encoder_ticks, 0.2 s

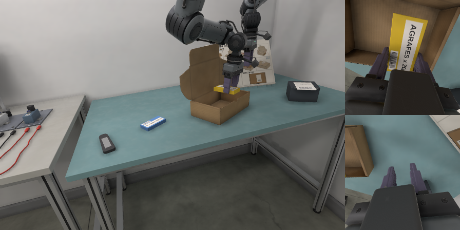R joints 52 64 -98 122 -59 -35 129, 261 -288 182, 0 0 -100, 17 -99 0, 32. L joints 30 3 -86 85 -77 -66 162, 226 -63 110, 12 1 -99, 1 -100 -1, 55. Torso joints 658. Base. Camera -236 703 408, 69 -58 -43, -68 -73 -10
2642,2781,935,3434,1374,1652,3515,32,2389,2085,1072,3020,1171,1295,3891,55,658,0,0,2048

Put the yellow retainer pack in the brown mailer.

2643,2782,936,3436,1373,1653,3515,32,2382,2088,1022,2949,1376,1326,3715,49,657,0,0,2048
